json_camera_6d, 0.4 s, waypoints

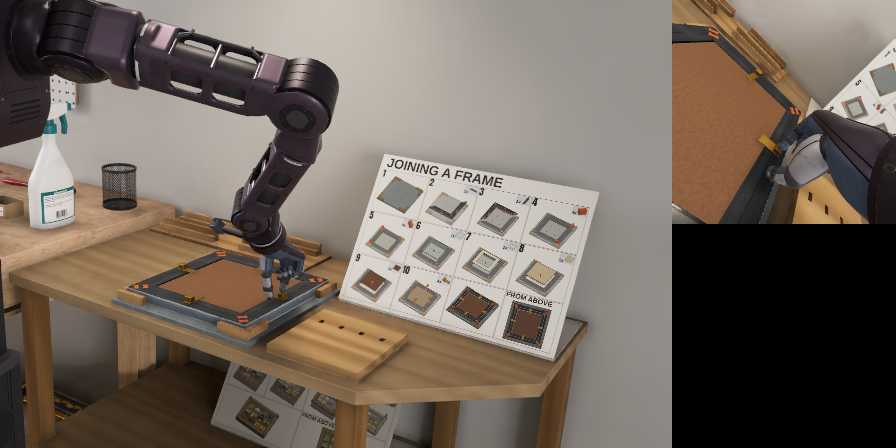R -106 118 1432, -5 95 31, 50 -25 83, 14, tips 13 20 104, 12 57 105, 5 36 61, -8 33 55, -18 32 49. Base. Camera 585, 6 -95 -29
{"arm": {"position": [-0.106, 0.118, 1.432], "rotation": [-0.866, -0.198, 0.460, 0.498, -0.246, 0.832], "gripper": 0.014, "thumb": [0.013, 0.020, 0.104], "index": [0.012, 0.057, 0.105], "middle": [0.005, 0.036, 0.061], "ring": [-0.008, 0.033, 0.055], "little": [-0.018, 0.032, 0.049]}, "base": [0.000, 0.000, 0.000]}

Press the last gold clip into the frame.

{"arm": {"position": [-0.106, 0.111, 1.428], "rotation": [-0.867, -0.197, 0.458, 0.495, -0.227, 0.838], "gripper": 0.016, "thumb": [0.013, 0.020, 0.105], "index": [0.013, 0.059, 0.106], "middle": [0.005, 0.036, 0.062], "ring": [-0.008, 0.033, 0.056], "little": [-0.017, 0.032, 0.049]}, "base": [0.000, 0.000, 0.000]}
